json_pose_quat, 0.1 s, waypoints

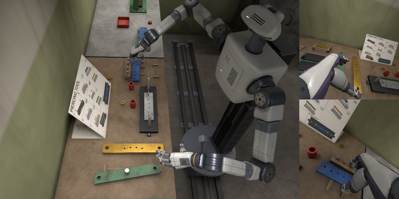R 491 -480 104, -2 7 -100, 95 -31 -5, 47, tips 15 4 125, 15 89 125, 6 44 74, -10 40 66, -21 39 60. L 519 252 229, 7 -77 -64, -100 -9 0, 96, tips 15 12 123, 21 -106 124, 4 -106 125, -13 -107 122, -28 -104 102. Base. Camera 788 676 1219, -21 -58 -79, -96 28 4
{"right": {"position": [0.491, -0.480, 0.104], "rotation": [0.036, -0.809, -0.587, -0.011], "gripper": 0.047, "thumb": [0.015, 0.004, 0.125], "index": [0.015, 0.089, 0.125], "middle": [0.006, 0.044, 0.074], "ring": [-0.010, 0.040, 0.066], "little": [-0.021, 0.039, 0.060]}, "left": {"position": [0.519, 0.252, 0.229], "rotation": [0.287, 0.667, -0.612, 0.313], "gripper": 0.096, "thumb": [0.015, 0.012, 0.123], "index": [0.021, -0.106, 0.124], "middle": [0.004, -0.106, 0.125], "ring": [-0.013, -0.107, 0.122], "little": [-0.028, -0.104, 0.102]}, "base": [0.000, 0.000, 0.000]}

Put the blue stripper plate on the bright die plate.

{"right": {"position": [0.509, -0.427, 0.100], "rotation": [-0.025, -0.805, -0.589, 0.069], "middle": [0.006, 0.044, 0.075], "ring": [-0.010, 0.040, 0.065], "little": [-0.021, 0.039, 0.059]}}
